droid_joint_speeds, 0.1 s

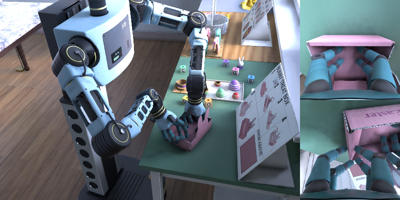R joints 50 31 -102 120 7 -86 28, 370 -52 794, 58 2 -81, 25 95 20, 15, tips 19 -14 130, 19 17 130, -19 21 134, -19 2 124. L joints 73 28 -111 99 69 -65 -116, 390 83 757, 0 0 -100, 97 -25 0, 31, tips 18 23 131, 19 -24 131, -19 -24 131, -19 24 131. Torso joints 713. Base. Camera 647 -873 1648, -35 72 -60, 92 39 -7

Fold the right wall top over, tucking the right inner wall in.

[-0.07, -0.19, -0.35, -0.15, -0.67, -0.28, 0.41, 1.00, 0.000, 0.000, 0.000, 0.000, 0.000, 0.000, 0.000, 0.000, 0.000, 0.000, 0.012, -0.007, -0.02, -0.01, -0.01, -0.03, -0.01, 0.02, -0.01, 0.65, 0.000, 0.000, 0.000, 0.000, 0.000, 0.000, 0.000, 0.000, 0.000, 0.000, 0.000, 0.000, 0.009, 0.000, 0.000, 0.00]
